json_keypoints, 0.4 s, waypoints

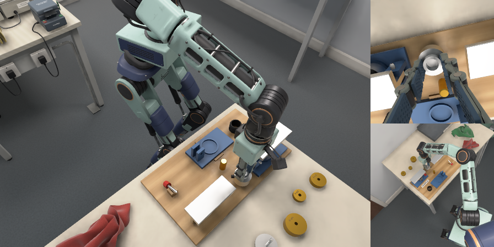R 502 -328 83, 1 0 -100, -27 -96 0, 28. Camera 535 -726 777, -30 53 -79, 87 50 0
{"arm": {"points": [501.3, -328.5, 202.6, 508.6, -305.1, 82.7, 495.3, -351.7, 82.6]}}

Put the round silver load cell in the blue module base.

{"arm": {"points": [466.3, -314.5, 249.4, 471.6, -305.4, 129.4, 461.9, -323.1, 129.4]}}
